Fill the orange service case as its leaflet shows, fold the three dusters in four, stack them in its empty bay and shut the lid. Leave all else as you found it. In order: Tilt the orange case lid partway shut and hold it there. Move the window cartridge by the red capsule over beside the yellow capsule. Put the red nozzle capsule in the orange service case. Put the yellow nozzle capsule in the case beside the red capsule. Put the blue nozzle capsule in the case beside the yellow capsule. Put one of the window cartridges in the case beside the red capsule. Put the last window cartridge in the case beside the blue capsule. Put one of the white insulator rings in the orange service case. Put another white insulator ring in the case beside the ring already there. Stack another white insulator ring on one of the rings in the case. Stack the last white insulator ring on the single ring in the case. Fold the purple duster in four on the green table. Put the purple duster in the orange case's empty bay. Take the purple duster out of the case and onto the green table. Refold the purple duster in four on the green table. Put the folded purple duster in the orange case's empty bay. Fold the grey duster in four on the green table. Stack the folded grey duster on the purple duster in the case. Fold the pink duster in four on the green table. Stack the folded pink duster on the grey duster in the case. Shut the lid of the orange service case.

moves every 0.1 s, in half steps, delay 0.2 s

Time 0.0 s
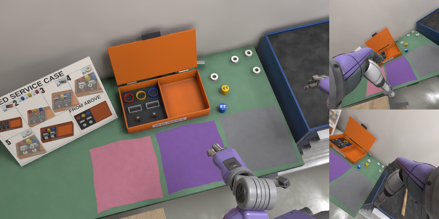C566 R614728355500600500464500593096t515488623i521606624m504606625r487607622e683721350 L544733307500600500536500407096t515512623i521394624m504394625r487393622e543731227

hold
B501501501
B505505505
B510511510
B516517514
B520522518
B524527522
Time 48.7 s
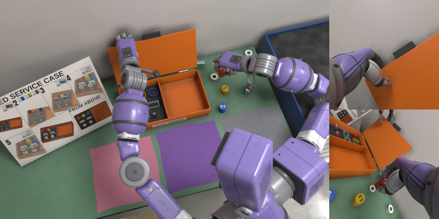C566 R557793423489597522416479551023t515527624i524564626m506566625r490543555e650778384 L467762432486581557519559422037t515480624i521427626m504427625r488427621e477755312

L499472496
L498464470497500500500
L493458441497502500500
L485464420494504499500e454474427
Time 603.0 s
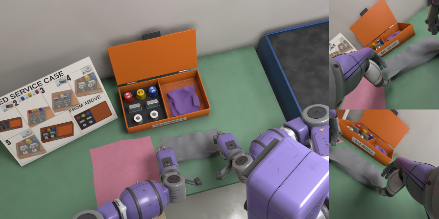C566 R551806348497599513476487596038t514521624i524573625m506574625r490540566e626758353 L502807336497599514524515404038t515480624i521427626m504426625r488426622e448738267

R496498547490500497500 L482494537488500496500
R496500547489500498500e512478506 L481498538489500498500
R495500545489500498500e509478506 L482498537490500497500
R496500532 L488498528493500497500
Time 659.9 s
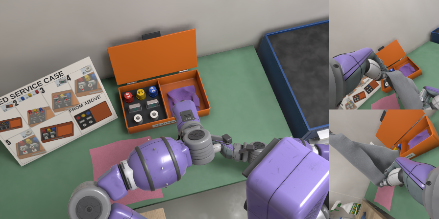C566 R524787335411502454455518588000t514543626i525551626m507553626r490543556e651779327 L517739350494597523523524406000t514460624i522451625m505454624r488453622e458699279

hold
hold
hold
hold
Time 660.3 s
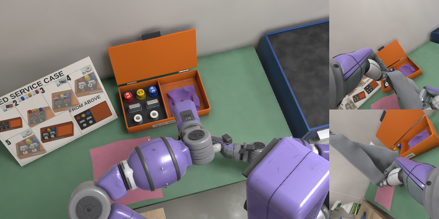C566 R524787335411502454455518588000t514543626i525551626m507553626r490543556e651779327 L517739350494597523523524406000t514460624i522451625m505454624r488453622e458699279

hold
hold
hold
hold
hold
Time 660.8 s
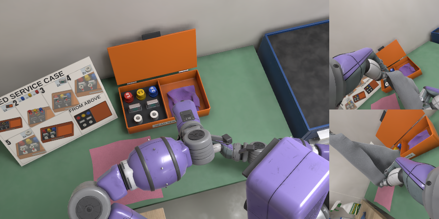C566 R524787335411502454455518588000t514543626i525551626m507553626r490543556e651779327 L517739350494597523523524406000t514460624i522451625m505454624r488453622e458699279

hold
hold
hold
R507500507504500495500 L496502505
R513502515506502488500 L493504510
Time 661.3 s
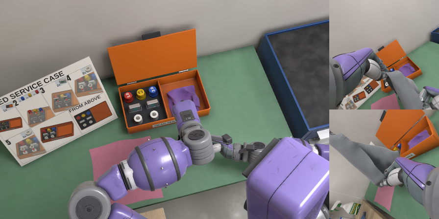C566 R524787335411502454455518588000t514543626i525551626m507553626r490543556e651779327 L517739350494597523523524406000t514460624i522451625m505454624r488453622e458699279

R518500522508502484500 L488504514
R519498523510502483500 L486504515
R520496525512502482500 L487504516499500498500
R521496527511502480500 L487506516
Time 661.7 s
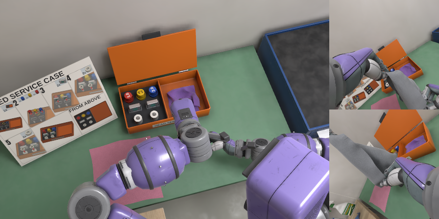C566 R528788339411514456458517589000t514542626i525551626m507553626r490543556e654771332 L514740352494597523523524406000t514460624i522451625m505454624r488453622e457700279

R522494531512502479500 L486508518
R522492531514502478500 L483508517
R523488533514502475500 L483506517498500501500
R526486533516502474500 L483506517e499500498
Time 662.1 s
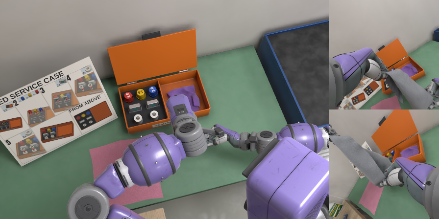C566 R532787345414530459462515591000t514542626i525550626m507552626r490543556e657759339 L511742356495597522523523406000t514460624i522451625m505454624r488453622e456702279

R524484534516502474500 L484508519499500498500
R524480534515502472500 L483508517499500498500
R524478534516504471500 L483510514
R522474531518504470500 L482508513
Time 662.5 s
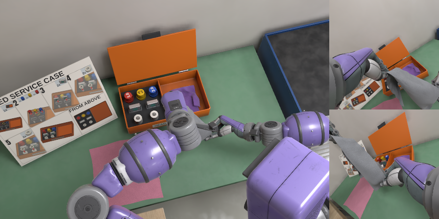C566 R538785353421551466467512594000t514542626i525550626m507552626r490543556e658746343 L508743360495598521523522405000t514460624i522451625m505454624r488453622e456703279

R521472529518502470500e494444516 L483508510497500500500
R520468528518502470500 L483510507
R518466526517502468500 L483510504
R516464523517504468500 L484508502500500500500
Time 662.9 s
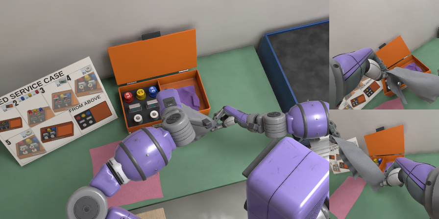C566 R543780360433570475471506596000t514542626i525550626m507552626r490543556e657735346 L504745362495598519523520405000t514460624i522451625m505454624r488453622e455705279

R511464519516504471500 L486510500497500500500
R508462519516502471500 L487510499
R507460517518502470500 L486508498
R504460517518502470500e466452517 L488508496
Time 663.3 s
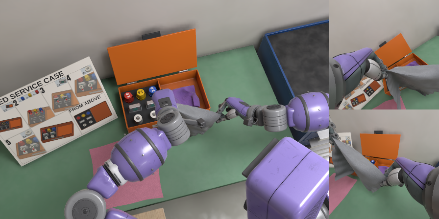C566 R547772365452587487474500597000t514542626i525550626m507552626r490543556e653726349 L501748362495598518523519405000t514460624i522451625m505454624r488453622e454707277

R502462513516504474500e462452515 L488508496497500500500
R500462514516504474500 L488508496
R496464512514502475500 L488510496
R494464512513502476500 L489508498
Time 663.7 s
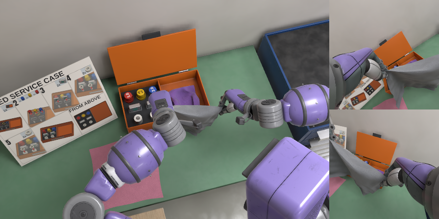C566 R548765368468595498476494597000t514542626i525550626m507552626r490543556e645717353 L498749361496598517523517404000t514460624i522451625m505454624r488453622e453708275

R492464513513502476500 L489506498499500498500
R491466511512502479500 L490506497
R490470510512502482500 L492506499
R490474507512502482500 L493506497498500501500
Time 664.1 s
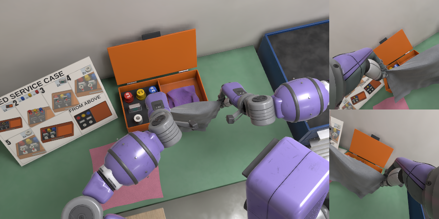C566 R547757371484598507476489596000t514542626i525550626m507552626r490543556e637709355 L496751361496599516524517404000t514460624i522451625m505454624r488453622e452709273

R490478507510502483500 L493504497
R492480506508502487500 L494502499
R495488503 L496502501
hold
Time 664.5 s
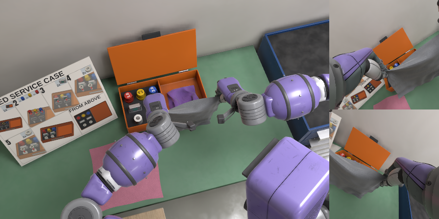C566 R546752373495599514476485596000t514542626i525550626m507552626r490543556e629704355 L495752360496599516523516404000t514460624i522451625m505454624r488453622e451710273

hold
R500500500
hold
hold
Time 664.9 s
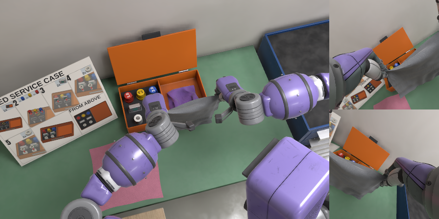C566 R546752373496599515476485596000t514542626i525550626m507552626r490543556e629704355 L495752360496599516523516404000t514460624i522451625m505454624r488453622e451710273

hold
hold
R499494498502500499500 L499504498501500494500
R498486497 L497506495502500489500
R495480496e497484495 L495508493503498483500e492506479
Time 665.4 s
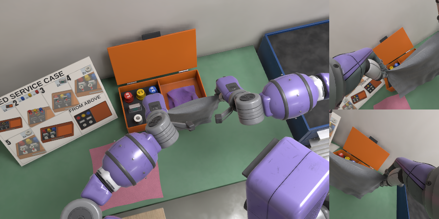C566 R546751373496599515476485596000t514542626i525550626m507552626r490543556e628703355 L495752360497599516524516404000t514460624i522451625m505454624r488453622e451710272

R495480496e497482495 L497510495503498483500e491508477
R495478496 L497512495505500482500
R495478496 L497516495505500479500
R495476496 L499516496505498477500
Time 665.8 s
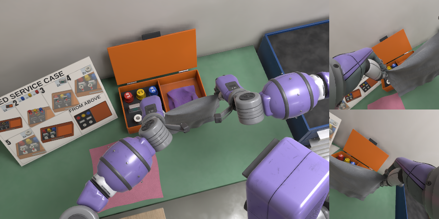C566 R545747372497599515476484596000t514542626i525550626m507552626r490543556e627700354 L494754359509598518526515405000t514460624i522451625m505454624r488453622e449713267

R494474495503500500500 L501518494505498477500
R494474495 L504520495504498475500
R494476495 L504522495506500474500
R494478495 L507526495508500473500
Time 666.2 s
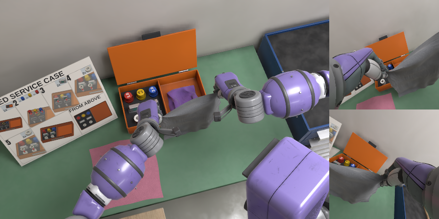C566 R543741371496599516476483596000t514542626i525550626m507552626r490543556e626698354 L495758358528594522530513406000t514460624i522451625m505454624r488453622e447718262

R492478496 L509528496508498473500
R492482496501500502500 L512530496506498471500
R494486495503500500500 L513532498506498471500
R493490493 L517536500506498471500
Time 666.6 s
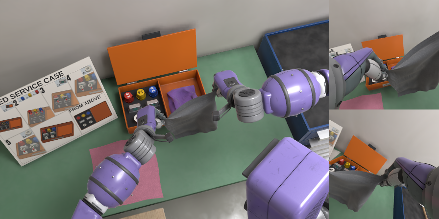C566 R542737370496599517476483596000t514542626i525550626m507552626r490543556e625696353 L498763358544586526533512406000t514460624i522451625m505454624r488453622e445724257

R493494493 L519538499506498471500
R492498496 L522540499506498471500
R492498496501500502500 L523538501508498473500
R494500495 L526540502506500474500
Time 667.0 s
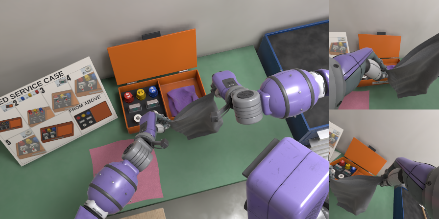C566 R540736369496598518476482595000t514542626i525550626m507552626r490543556e623695353 L502770358560574531537509407000t514460624i522451625m505454624r488453622e445730255

R494500495 L527538500506500474500
R494500495502500499500 L526532502506498474500
R494500495 L524530500504498475500
R494500495 L523526501505498477500
